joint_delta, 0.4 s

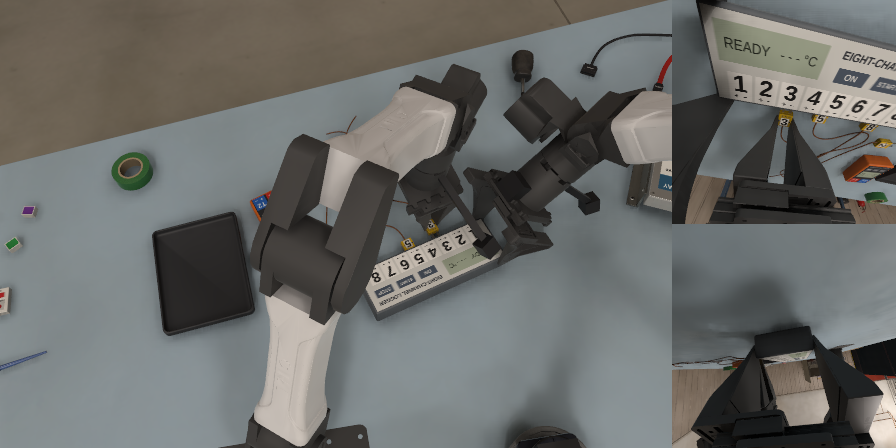R joints 36 15 116 30 49 -62, 313 -18 874, -18 68 -71, -97 -26 -1, 70. L joints 38 25 94 54 99 53, 352 63 878, 19 5 -98, -26 96 0, 15. Camera -81 196 1670, 50 0 -87, -14 -99 -8

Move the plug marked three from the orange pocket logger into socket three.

R500500500500500500490 L501500507492503503490
